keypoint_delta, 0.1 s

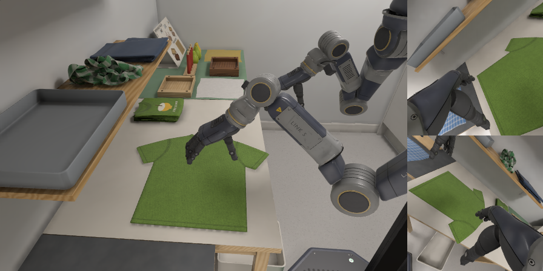R 265 451 801, 0 100 0, -100 0 9, 96, tips 15 -12 123, 21 106 124, 4 106 125, -13 107 122, -28 104 102. L 15 466 566, 0 100 0, 100 0 -9, 96, tips 15 12 123, 21 -106 124, 4 -106 125, -13 -107 122, -28 -104 102. Base. Camera 1505, -1 57 82, 100 2 0

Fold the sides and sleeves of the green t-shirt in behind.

R496502501502499501502499501 L496502501501499500501500500 B500500500
